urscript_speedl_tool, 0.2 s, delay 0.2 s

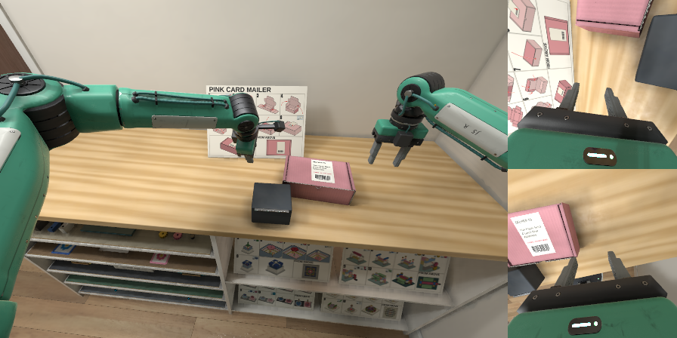R 387 380 490, 0 100 -1, 98 0 -19, 60. L -8 403 568, 10 88 46, -18 47 -86, 50. Base. Camera 555, 0 64 77, 100 0 0

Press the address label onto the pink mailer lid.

speedl(in_tool([0.000, 0.000, 0.000, 0.00, 0.00, 0.00]), a=5) # right
rq_move(116) # right
speedl(in_tool([0.000, 0.000, 0.000, 0.00, 0.00, 0.00]), a=5) # left
rq_move(139) # left
set_base([0.000, 0.000, 0.00])
